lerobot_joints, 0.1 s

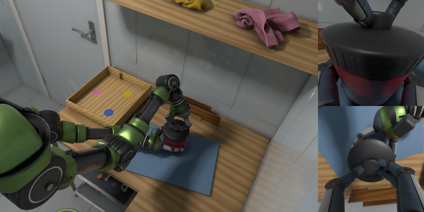R joints -7 37 70 -41 -103 -100, 684 -215 143, 0 1 -100, -12 99 1, 28, tips 0 -23 143, 12 23 146, -12 21 146. L joints -32 28 40 102 -36 -14, 683 -214 52, 87 -43 -24, -45 -89 0, 119, tips 0 71 146, 12 -64 148, -12 -65 148. Torso joints 658. Base. Camera 40 -580 1071, 54 40 -74, 63 -77 5
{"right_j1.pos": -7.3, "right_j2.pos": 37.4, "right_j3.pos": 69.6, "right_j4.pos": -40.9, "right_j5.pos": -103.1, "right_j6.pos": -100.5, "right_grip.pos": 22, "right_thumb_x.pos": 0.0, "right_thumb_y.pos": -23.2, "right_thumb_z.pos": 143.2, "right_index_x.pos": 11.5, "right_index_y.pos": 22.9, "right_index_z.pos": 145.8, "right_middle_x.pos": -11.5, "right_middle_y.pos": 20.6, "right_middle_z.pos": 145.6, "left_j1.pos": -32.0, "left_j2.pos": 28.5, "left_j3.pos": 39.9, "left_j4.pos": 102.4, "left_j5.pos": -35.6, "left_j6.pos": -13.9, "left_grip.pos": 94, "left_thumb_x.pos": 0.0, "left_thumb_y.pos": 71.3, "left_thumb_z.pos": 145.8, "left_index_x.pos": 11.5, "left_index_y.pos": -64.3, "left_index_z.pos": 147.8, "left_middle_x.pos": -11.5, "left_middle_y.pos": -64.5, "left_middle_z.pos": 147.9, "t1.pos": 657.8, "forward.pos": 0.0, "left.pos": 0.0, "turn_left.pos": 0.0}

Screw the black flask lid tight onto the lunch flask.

{"right_j1.pos": -7.2, "right_j2.pos": 37.6, "right_j3.pos": 69.2, "right_j4.pos": -41.0, "right_j5.pos": -103.4, "right_j6.pos": -99.9, "right_grip.pos": 10, "right_thumb_x.pos": 0.0, "right_thumb_y.pos": 5.7, "right_thumb_z.pos": 129.4, "right_index_x.pos": 11.5, "right_index_y.pos": -2.0, "right_index_z.pos": 135.9, "right_middle_x.pos": -11.5, "right_middle_y.pos": -3.4, "right_middle_z.pos": 135.7, "left_j1.pos": -32.0, "left_j2.pos": 28.5, "left_j3.pos": 39.9, "left_j4.pos": 102.3, "left_j5.pos": -35.9, "left_j6.pos": -13.8, "left_grip.pos": 82, "left_thumb_x.pos": 0.0, "left_thumb_y.pos": 38.0, "left_thumb_z.pos": 151.6, "left_index_x.pos": 11.5, "left_index_y.pos": -30.4, "left_index_z.pos": 150.1, "left_middle_x.pos": -11.5, "left_middle_y.pos": -30.7, "left_middle_z.pos": 150.0, "t1.pos": 657.8, "forward.pos": -0.1, "left.pos": 0.0, "turn_left.pos": 0.0}
